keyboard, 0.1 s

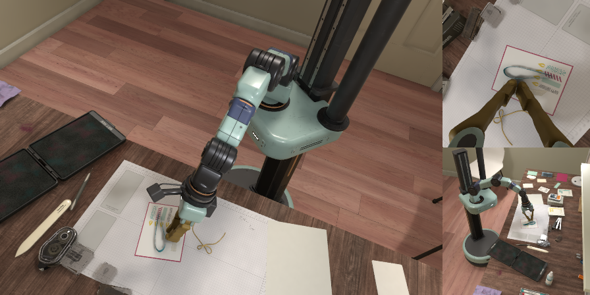R -18 676 323, -32 91 -25, -1 26 97, 1. Camera 700, 9 76 64, 99 -12 0

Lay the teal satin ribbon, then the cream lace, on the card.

> z14
